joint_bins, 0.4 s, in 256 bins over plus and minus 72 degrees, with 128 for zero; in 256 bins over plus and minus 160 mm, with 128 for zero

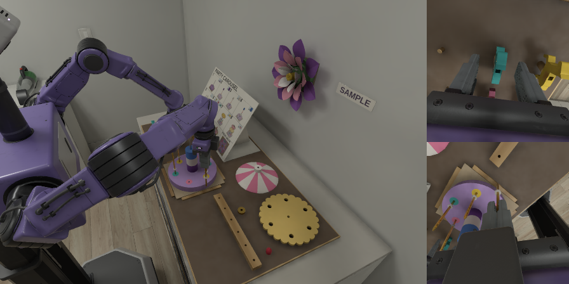R joints 134 26 47 93 -25 -87 114, 523 -138 180, 0 -1 -100, -68 -73 0, 5. L joints 137 -11 -1 94 25 -50 97, 536 195 51, 0 0 -100, -100 8 0, 57. Torso joints 741. Camera 280 -686 755, 35 70 -63, 89 -45 -1

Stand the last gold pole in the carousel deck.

130 120 131 136 127 137 139 0 128 128 128 128 128 127 128 154 127
